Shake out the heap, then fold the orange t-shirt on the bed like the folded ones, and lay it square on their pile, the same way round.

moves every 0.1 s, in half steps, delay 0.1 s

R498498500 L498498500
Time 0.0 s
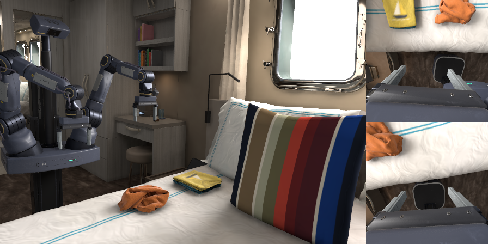C509 R387574545500600500421500438110e315485555 L453554620500600500421500438110e394478668

B501505502
B504517506
B508532512
B511545517
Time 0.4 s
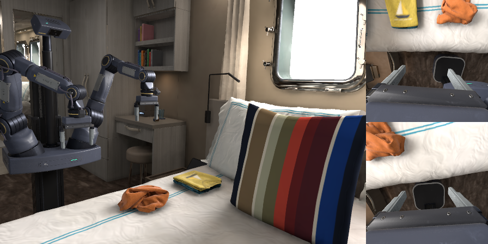C509 R391574547500600500422500437110e318485556 L457554623500600500422500437110e396478670

B513554521
B513556522
B512551520
B510541516
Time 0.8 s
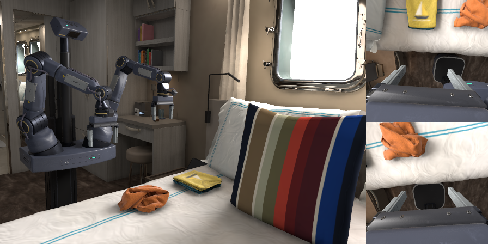C509 R417574562500600500426500433110e341486565 L478555641500600500426500433110e413478682

B506526510
hold
hold
hold
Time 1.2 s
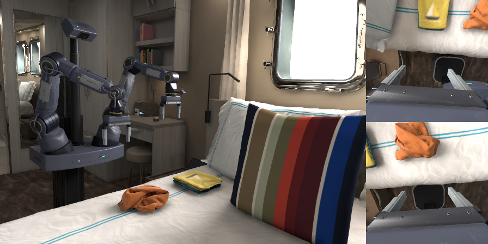C509 R426574568500600500428500431110e354485571 L486554648500600500428500431110e422478691

hold
hold
hold
hold
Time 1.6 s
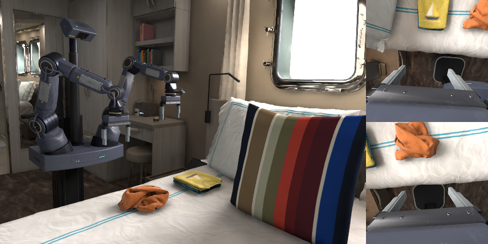C509 R426574568500600500428500431110e354485570 L486554648500600500428500431110e422478691

R498498499500498500460 L497498497500502500473
R499498496500496500460 L497498495500504500500
R501500494500494500460 L495498489500508500500
R500500490500490500500 L494498483500514500500
R499500486500486500471 L494500475500518500500
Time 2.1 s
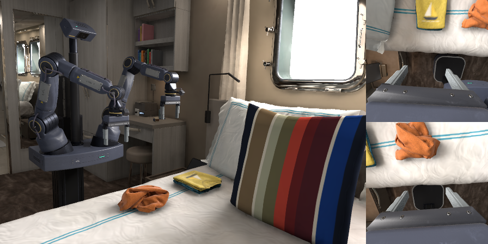C509 R427574567500600500429500429097e354486570 L486554647500600500426500433099e423479690

R500500484500482500500 L494500468500522500500
R501500479500478500500 L493500463500528498500
R505500476500476500500 L492502459500532498500
R504502474500474498500 L491504455500534500500
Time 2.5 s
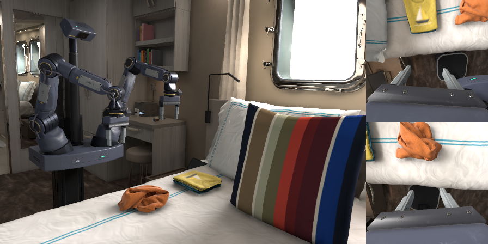C509 R427574563500600500440500420068e354487568 L485555640500600500414500448083e425479688

R505504470500470498500 L492506449500536500500
R505506468500468500500 L491510445500540500500
R507506468500468500500 L489512445500540500500
R506508472500470500500 L489514447500538500500
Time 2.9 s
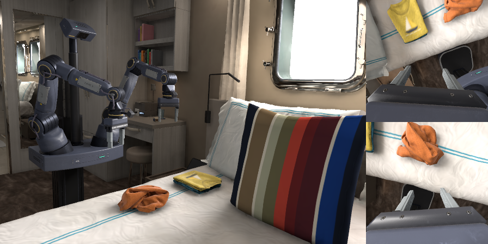C509 R429576557500600500459500409068e355489565 L483557629500600500404500473083e429480684

R505508470500472500500 L492514449498536499500
R506510472500472500500 L492516449498536499500
R506512472500472500500 L492518450500536500500
R506512474500472498500 L490522451500536500500
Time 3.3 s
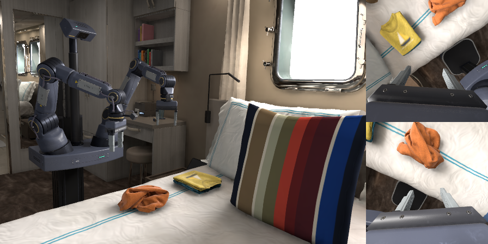C509 R430578551500600500478500402068e357492561 L482560618500600500400500499083e434482679

R506514474500474498500 L491522453500532500500
R506514476500476500500 L491524453500530500500
R506516476500478500500 L493524452500530500500
R507516478500478500500 L492526457498528500500
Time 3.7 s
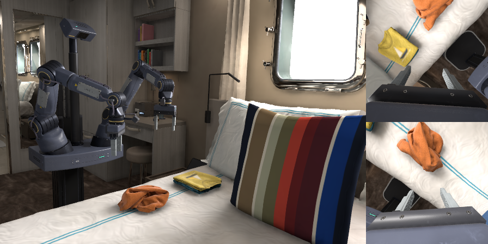C509 R432581545500600500497500400068e358496557 L480565608500600501402499522083e439484673

R507516478500478500500 L492528459498526499500
R505518480500480500500 L492530459500526498500
R505520480500482498500 L492530459500524500500
R505520480500482498500 L493532463500522500500
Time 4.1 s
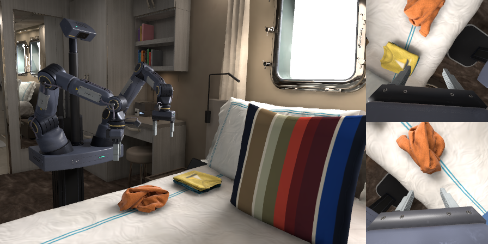C509 R433584541500600500510501400068e361499554 L479571600500600500408500538083e444487666

R506522482500484500500 L493534465500520500500
R508522482500486500500 L493534463500520498500
R506522484500486500500 L492534465498518500500
R506522484500488500500 L492536465498516500500
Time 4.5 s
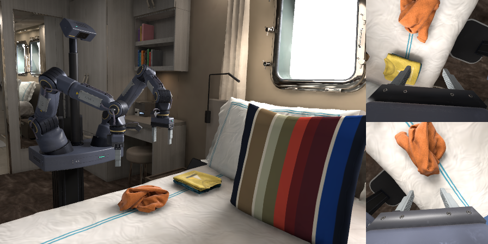C509 R435589536500600501523501403068e363503552 L478579592500600500415500553083e448491659

R504524485498488500500 L494538468500514500500
R506526484498490499500 L494538468500512498500
R507524486500492498500 L495538470500510498500
R507524488500494500500 L495538470500510500500
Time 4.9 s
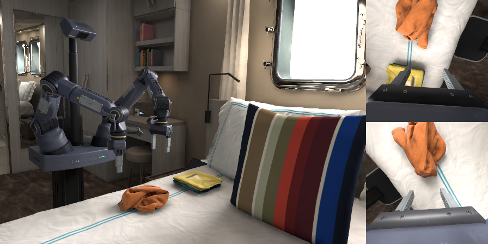C509 R437595533500600500530500405068e365507550 L477587585500600500421500561083e451496653

R505526488500494500500 L495540470500510500500
R505530488500496500500 L493542471
R505530488 L494542475500504500500
R506530490500498500500 L496542476
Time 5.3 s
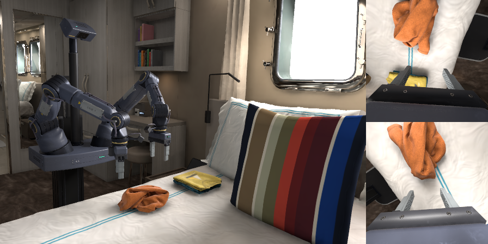C509 R438601531500600500534500406068e368511548 L476596579500600500425499566083e454501646

R506532492 L496544476498502499500
R507540494 L495550479
R507546494 L495554481
R507548494 L496556483500500500500
